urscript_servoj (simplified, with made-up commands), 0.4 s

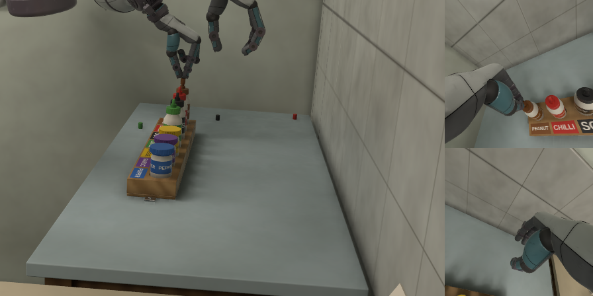R joints 120 23 -81 98 60 -88 71, 778 68 337, 0 0 -100, 100 3 0, 46, tips 21 24 153, 34 91 154, 9 91 154. L joints 65 86 -41 133 49 -80 75, 576 429 194, 2 1 -100, -90 -44 -2, 0, tips 21 -48 153, 25 -65 155, 8 -54 91. Torso joints 455. Base. Camera 1040 -1432 554, -17 94 -29, 98 20 7
right: servoj([2.1006, 0.4060, -1.4207, 1.7090, 1.0541, -1.5413, 1.2461])
right: rq_move(156)
right: set_thumb([0.021, 0.024, 0.153])
right: set_index([0.034, 0.091, 0.154])
right: set_middle([0.009, 0.091, 0.154])
left: servoj([1.1267, 1.4928, -0.7122, 2.3255, 0.8608, -1.4006, 1.3122])
left: rq_move(255)
left: set_thumb([0.021, -0.048, 0.153])
left: set_index([0.025, -0.065, 0.155])
left: set_middle([0.008, -0.054, 0.091])
set_torso([0.455])
set_base([0.000, 0.000, 0.0000])

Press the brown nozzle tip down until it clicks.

right: servoj([2.0999, 0.4023, -1.4219, 1.7017, 1.0540, -1.5397, 1.2428])
left: servoj([1.0944, 1.4857, -0.7328, 2.3159, 0.8177, -1.3717, 1.3302])
left: rq_move(254)
left: set_thumb([0.022, -0.053, 0.152])
left: set_index([0.026, -0.058, 0.153])
left: set_middle([0.008, -0.054, 0.088])
